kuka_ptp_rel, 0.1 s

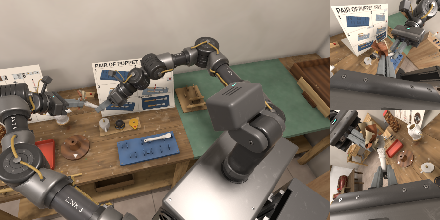R joints 91 27 -92 100 -30 -6 -46, 608 36 294, 34 79 -51, 57 -61 -55, 14. L joints 99 18 -94 47 -68 59 48, 654 86 335, -17 -81 -56, -97 5 22, 2. Torso joints 740. Base. Camera 49 292 1047, 38 -47 -80, -73 -68 5

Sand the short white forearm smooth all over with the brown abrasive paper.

R: GRIP(0.0)
L: PTP_REL {A1 0.81, A2 -0.67, A3 -2.04, A4 -1.83, A5 0.14, A6 2.07, A7 -0.80}
L: GRIP(0.0)
